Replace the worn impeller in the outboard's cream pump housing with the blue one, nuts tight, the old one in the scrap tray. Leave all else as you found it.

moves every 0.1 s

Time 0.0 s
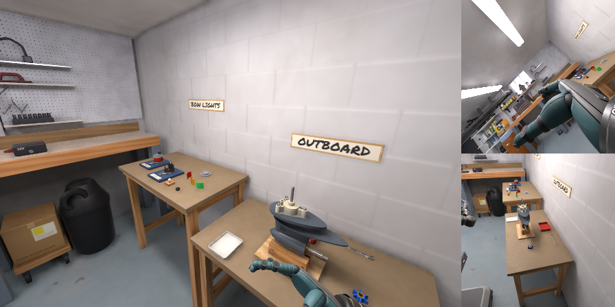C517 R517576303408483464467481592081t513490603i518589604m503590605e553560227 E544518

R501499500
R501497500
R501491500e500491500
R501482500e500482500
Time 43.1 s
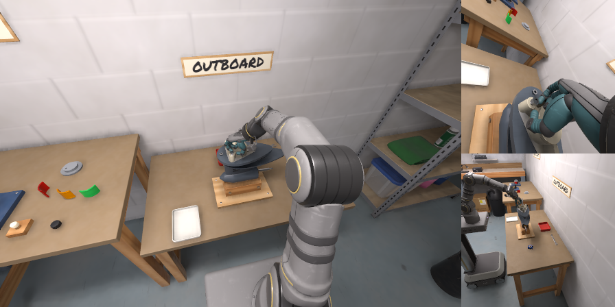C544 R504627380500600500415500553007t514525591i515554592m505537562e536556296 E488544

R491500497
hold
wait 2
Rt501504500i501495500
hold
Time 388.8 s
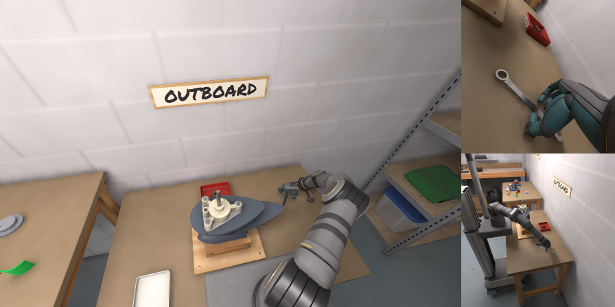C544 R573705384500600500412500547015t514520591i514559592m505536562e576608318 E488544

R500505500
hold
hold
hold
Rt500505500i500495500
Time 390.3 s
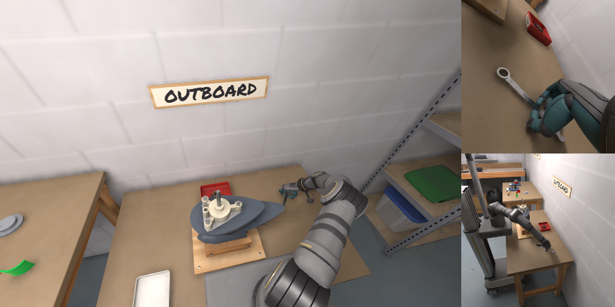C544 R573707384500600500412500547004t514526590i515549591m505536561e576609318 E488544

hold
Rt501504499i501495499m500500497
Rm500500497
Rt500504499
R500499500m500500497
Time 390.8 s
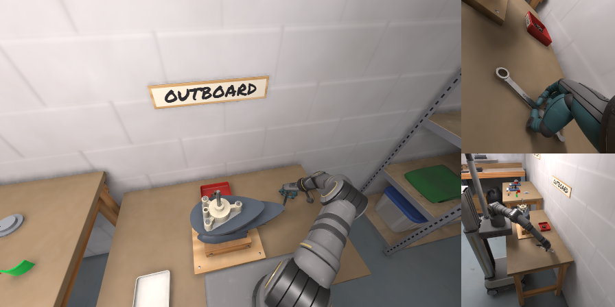C544 R573706384500600500412500547003t515526590i516548591m505536558e576609318 E488544

R500497500t500505498
R500494500
R500492500t500503499m500500498
R500489500
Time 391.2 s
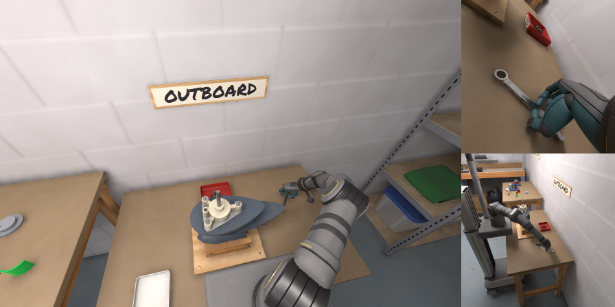C544 R573705383500600500412500547003t514527590i516548592m505536555e576608318 E488544

R499486500t501504499m500501499
R499481500
R500481501t501506498i501495498
R500484500
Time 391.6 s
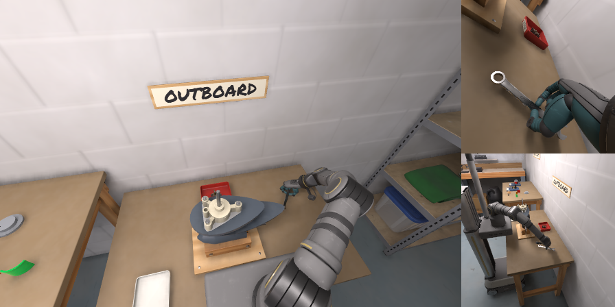C544 R573700383500600500412500547003t514527591i516547591m505537554e576603317 E488544

R500490500m500500499
R499494500
hold
hold
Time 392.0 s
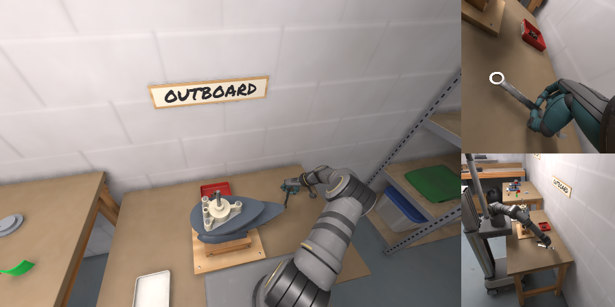C544 R572697383500600500412500547003t514526591i516546591m505537554e576601316 E488544

hold
R497500503500503500500
R492500505500507500500
R484500510500512500500
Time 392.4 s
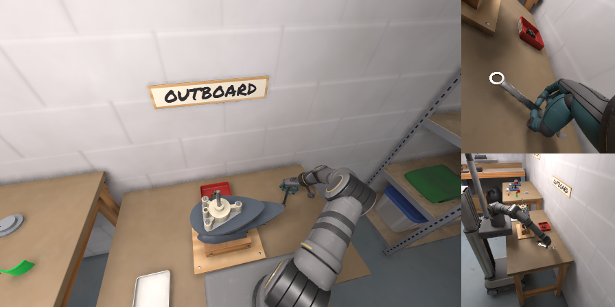C544 R571697385500600500414500551003t514526591i516546591m505537554e576601316 E488544

R478500514500517500500
R474500517500520500500
R472500518500522500500
R471500519500522500500
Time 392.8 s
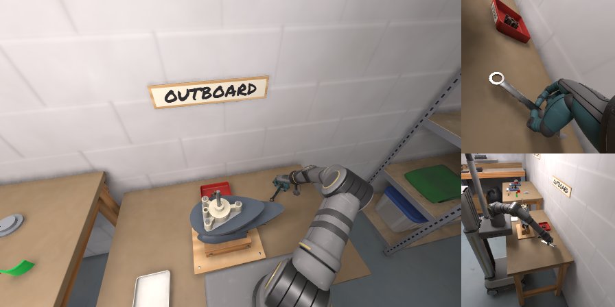C544 R562697390500600500429500570002t514526591i516546591m505537554e573598318 E488544

R471500519500522500500
R471500519501522500500
R471500518501522500500t502507496i500497499m500501499
R472501518500522500500
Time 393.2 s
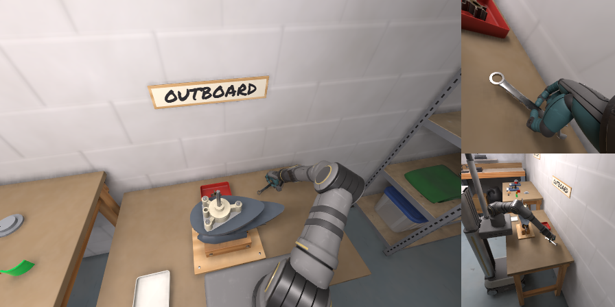C544 R552698397500600500450499586003t515527591i516546591m505538553e568595320 E488544

R471501518500522500500
R472501518500521500500
R474502517500520500500
R480506513500516499500
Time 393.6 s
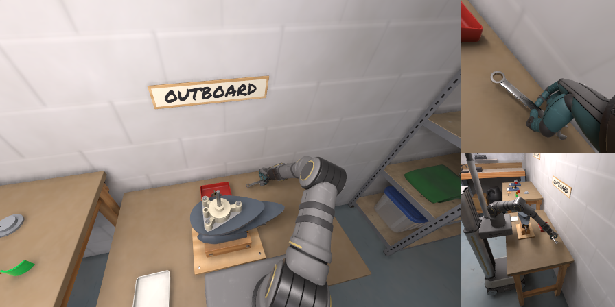C544 R542699403500600500473500596003t515527591i516546591m505538553e560594325 E488544

R486511509500511499500
R493515505501506500500
R497517502
R499515501
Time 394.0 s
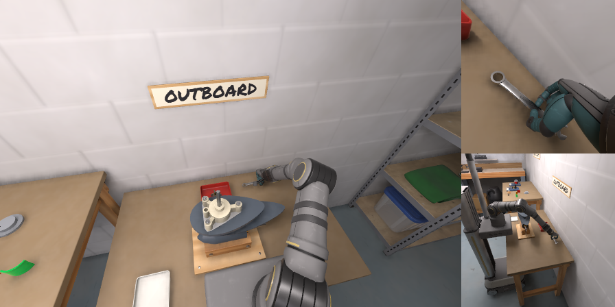C544 R540704404500600500481500598003t515527591i516546591m505538553e556598327 E488544

R501512500
R500508500
hold
R500503500
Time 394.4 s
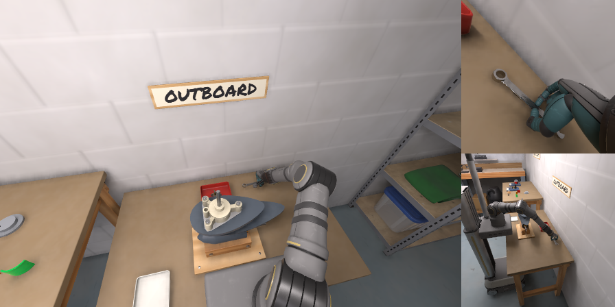C544 R540706405500600501480499598003t515527590i516548593m505538553e558601328 E488544

hold
hold
R500500500
hold
Rt500505498
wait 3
Ri501494497
hold
Rt500504499i500495498
Rt500501500i500499500
Rt500499500i500501500
Rt500498500i500502500
Rt500497500i500502500
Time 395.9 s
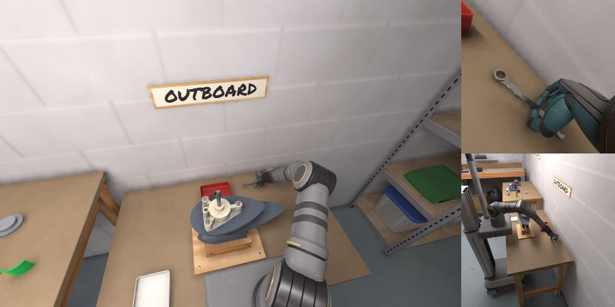C544 R540706405500600501480499598005t515526590i515550593m505538553e557601328 E488544

Rt500497500i500503500
Rt499494500i499509499m500499502
Rt499494501i498511499m500499505
Rt500496500i499508499
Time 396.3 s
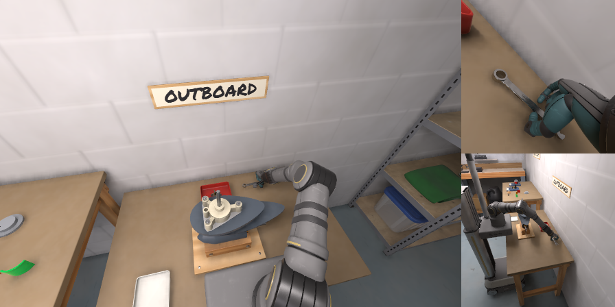C544 R540706405500600501480499598015t514520590i514559592m505537556e558601328 E488544

Rt500499500i499502499m500500505
Ri500499500m500500505
hold
Rm500499503
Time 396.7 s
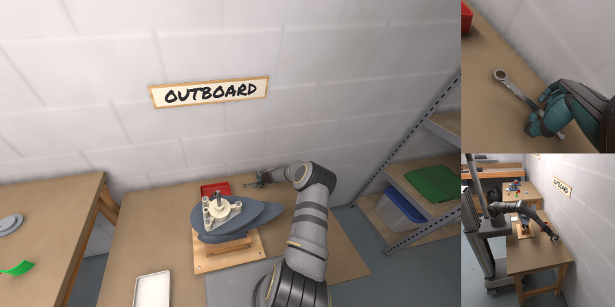C544 R540706405500600501480499598015t514520590i514559592m505537562e558601328 E488544

hold
R500498500
R500494500
R501488500
R501481500
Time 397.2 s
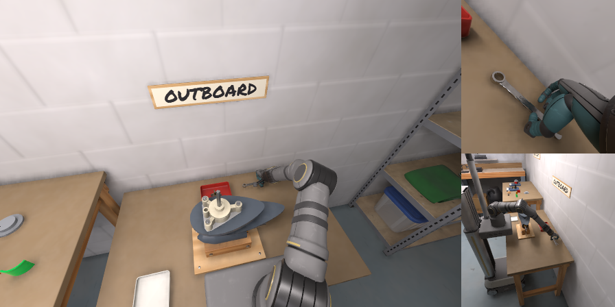C544 R540703405500600501480499598015t514520590i514559592m505536562e557598327 E488544

R502474499
R505466499
R512460498
R518455497
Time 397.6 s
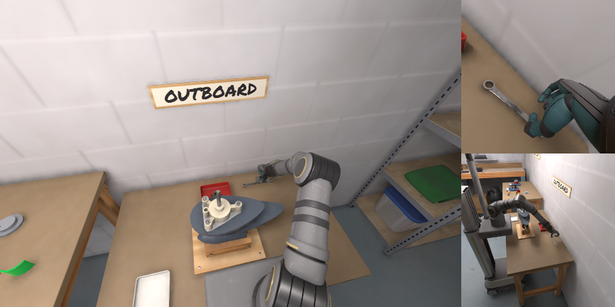C544 R542692404500600501480499598015t514520590i514559592m505536562e555590325 E488544

R522453496
R524452495
R524455495
R520463496
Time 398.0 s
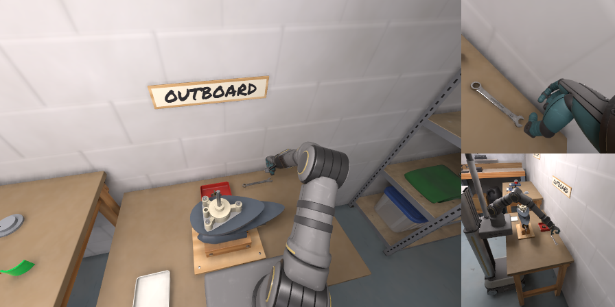C544 R550676403500600501480499598015t514520590i514559592m505536562e552579319 E488544

R514474497
R508486499
R503494500
hold
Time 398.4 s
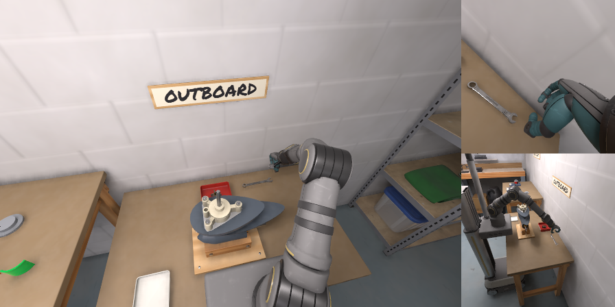C544 R553671402500600501480499598015t514520590i514559592m505536562e551575317 E488544

hold
R500499500t500499501
R502496498t499494501i499506500
R504492496t499488502i499512501
R508485493t499484507i499516507
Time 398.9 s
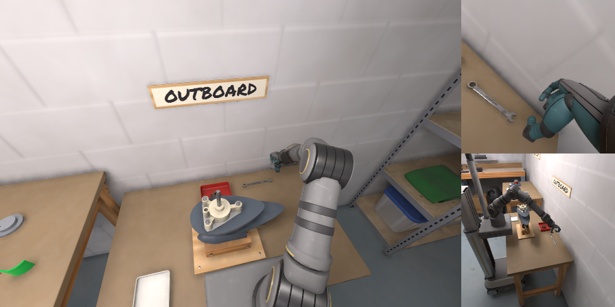C544 R554669401500600501480499598026t513513592i513567593m505536562e551574316 E488544

R510480490t499484511i499517513
R512476488t500483511i500515511e494484486
R513476488t502486506i501511505e494484486
R510480490t500491502i500507500e495487488
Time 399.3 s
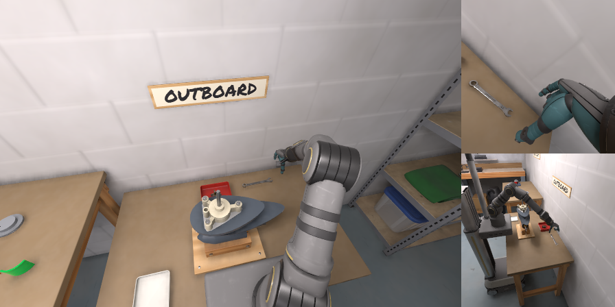C544 R558661398500600501480499598055t514493604i513586605m505536562e550569312 E488544

R508485492t499495499i500504499e498491491
R505492495e499495495
Re499498498
R501499500t500499500
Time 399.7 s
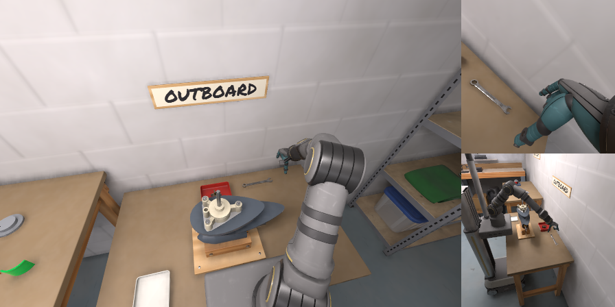C544 R560658396500600501480499598059t513490603i513587604m505536562e550567309 E488544

hold
hold
hold
hold
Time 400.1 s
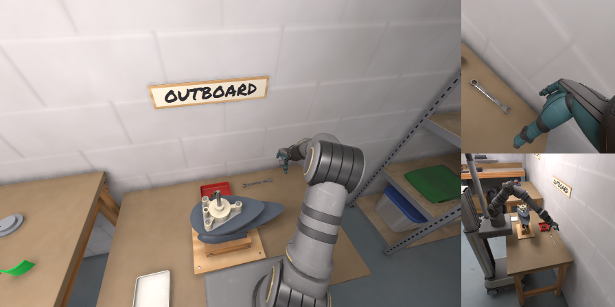C544 R560658396500600501480499598060t513489603i513587604m505536562e549567309 E488544

hold
hold
hold
hold
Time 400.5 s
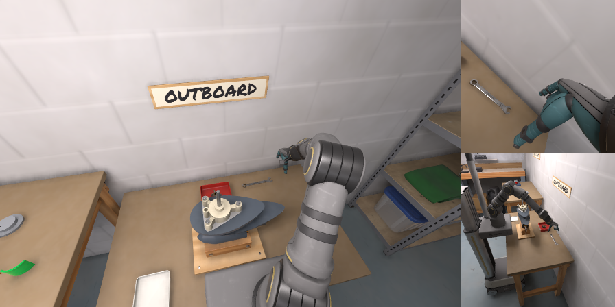C544 R560658396500600501480499598060t513489603i513587604m505536562e549567309 E488544

done
